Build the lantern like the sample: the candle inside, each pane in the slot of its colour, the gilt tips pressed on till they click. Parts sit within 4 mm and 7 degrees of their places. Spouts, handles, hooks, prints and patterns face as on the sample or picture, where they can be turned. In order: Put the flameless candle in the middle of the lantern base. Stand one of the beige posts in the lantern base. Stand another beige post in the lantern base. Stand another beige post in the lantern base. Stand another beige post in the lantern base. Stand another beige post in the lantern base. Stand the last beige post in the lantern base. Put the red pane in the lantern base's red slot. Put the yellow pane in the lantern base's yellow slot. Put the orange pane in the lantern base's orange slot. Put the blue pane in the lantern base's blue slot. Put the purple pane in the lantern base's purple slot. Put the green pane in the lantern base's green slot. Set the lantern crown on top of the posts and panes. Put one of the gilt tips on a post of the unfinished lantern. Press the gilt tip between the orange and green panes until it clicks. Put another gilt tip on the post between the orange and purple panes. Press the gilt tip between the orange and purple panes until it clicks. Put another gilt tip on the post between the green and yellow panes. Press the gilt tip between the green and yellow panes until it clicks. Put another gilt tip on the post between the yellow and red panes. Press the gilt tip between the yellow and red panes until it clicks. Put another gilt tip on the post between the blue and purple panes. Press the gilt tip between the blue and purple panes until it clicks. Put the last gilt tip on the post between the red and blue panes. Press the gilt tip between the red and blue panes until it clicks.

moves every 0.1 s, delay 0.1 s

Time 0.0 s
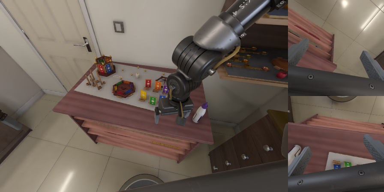C548 R529611311500600500401500486110e566490315 L367603297500600500401500486110e354507242

hold
B500500503
B500500512
B500500526
L499500499 B500500539
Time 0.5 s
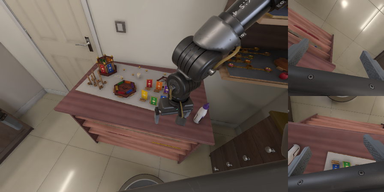C549 R529611311500600500401500486110e567490315 L366603297500600500401500486110e354507243

L498500498 B500500550
R498499499 B500500559
L499500498 B500500568
R499500500 B500500574
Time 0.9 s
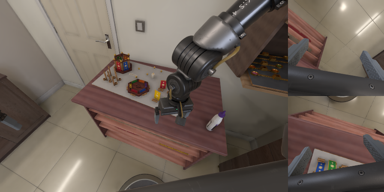C548 R529611311500600500401500486110e568490314 L366603297500600500401500486110e355507246

B500500577
L500500499 B500500578
B500500578
B500500576
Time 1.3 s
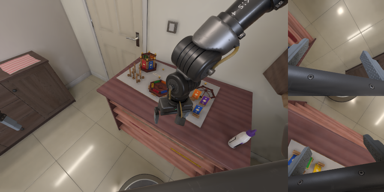C548 R529611311500600500401500486110e569490314 L366603297500600500401500486110e355508246

B500500573
B500500565
B500500556
B500500547
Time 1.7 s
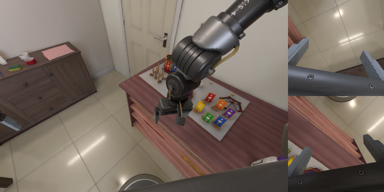C548 R529611311500600500401500486110e568490314 L366603297500600500401500486110e355508245

R502500500 L501499501 B500500535
B500500523
L502499502 B500500510
R502500500 B505500502
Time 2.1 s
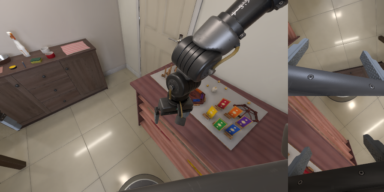C548 R529611311500600500401500486110e567490316 L366603297500600500401500486110e354508242

B515500499
B527500499
B538500499
B549500499
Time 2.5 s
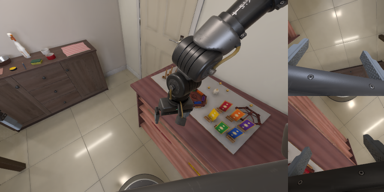C548 R529610312500600501401500486110e566490315 L366603298500600501401500486110e354508242

B556500500
L500501502 B562500500
B566500500
B568500500
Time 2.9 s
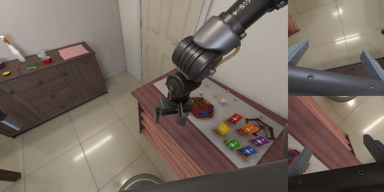C548 R529611311500600500401500486110e567490312 L367603297500600500401500486110e355507239

B569500500
B564500499
B559500499
B553500500
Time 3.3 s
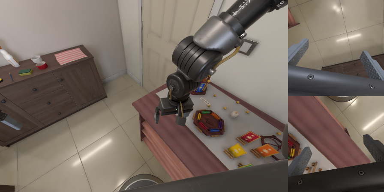C549 R529611311500600500401500486110e567490311 L367603297500600500401500486110e355507238

B546500500
B535500500
B524500500
B511500500
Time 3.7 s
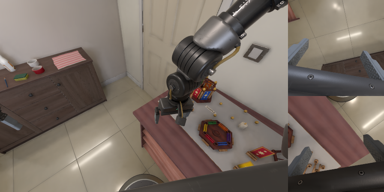C549 R529611311500600500401500486110e566490313 L367603297500600500401500486110e354507240

B503500497
B499500489
B499500478
L502500502 B500500467
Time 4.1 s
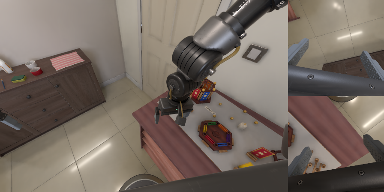C548 R529610311500600500401500486110e566490317 L367603297500600500401500486110e354508242

B501500458
B500500449
R502500500 L501499501 B500500442
B500500435
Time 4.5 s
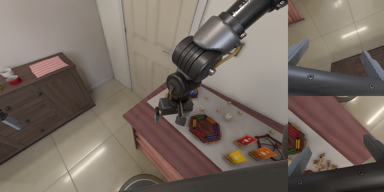C549 R529611311500600500401500486110e564490316 L367604297500600500401500486110e354507238

B500500428
L501500501 B500500423
B500500420
B500500419
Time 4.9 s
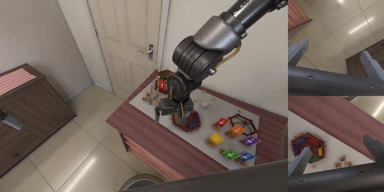C548 R530610311500600500401500486110e564490318 L367603298500600500401500486110e354507238

B500500418
B500500416
B500500419
B500500422
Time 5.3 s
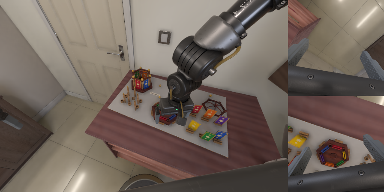C548 R530610311500600500401500486110e563490318 L367603298500600500401500486110e354507238

B500500429
B500500434
B500500440
B500500448
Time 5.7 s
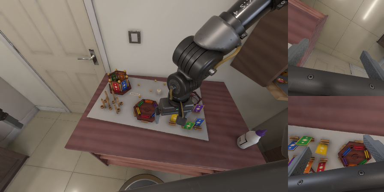C549 R530611311500600500401500486110e564490317 L367603298500600500401500486110e354507239

L500500498 B500500457
B500500466
L499500499 B500500477
B500500487
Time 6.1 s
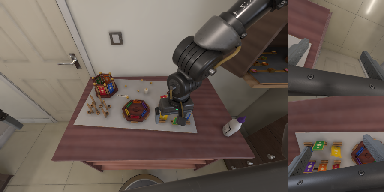C549 R529611311500600500401500486110e565490316 L367603297500600500401500486110e354507241

R498500500 L498500498
hold
hold
hold
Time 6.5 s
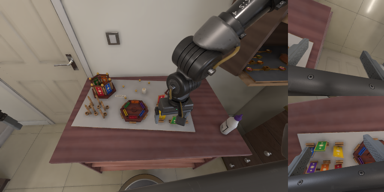C548 R529611311500600500401500486110e566490316 L367603297500600500401500486110e354507242

R501500500
hold
hold
hold
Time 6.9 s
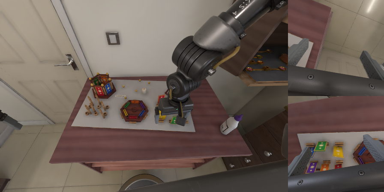C548 R529611311500600500401500486110e566490316 L366603297500600500401500486110e354508242

R499501503500502500500
R498503507499505500460e506508507
R497505514498510500460e511517514
R495508521498515500460e514524518
R492511530497521500466e515531522
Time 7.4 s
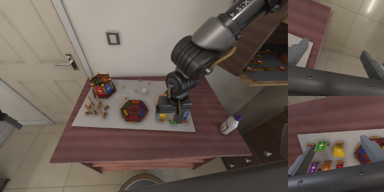C548 R529611314500600499400500492092e568493318 L367603297500600500401500486110e354508242

R490514536496526500500e516539525
R487516543495531501500e519547527
R486519549495535502500e515549525
R485520552495537503500
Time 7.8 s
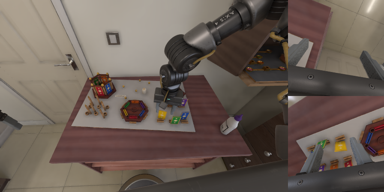C548 R525616327498600494403500525058e574507327 L367603297500600500401500486110e354508242

R485520554495538503500
R484520554496538504500
R483520555497538504500
R482520555497538505500
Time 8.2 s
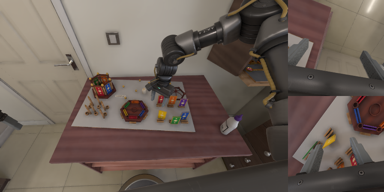C548 R519624347490599489427500568058e576523334 L366603297500600500401500486110e354508242

R482520556498538505500
R483520557499538506500
R483519556500538506500
R484517553500536506500
